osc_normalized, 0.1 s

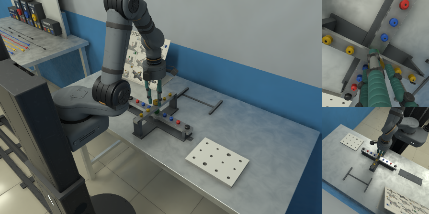R 399 -108 127, 0 -3 -100, 31 95 -2, 40. Base. Camera -274 -706 777, 61 51 -61, 64 -77 -1

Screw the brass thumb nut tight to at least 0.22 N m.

[0.000, 0.000, 0.000, 0.000, 0.000, 0.000, 0.68, 0.000, 0.000, 0.000]
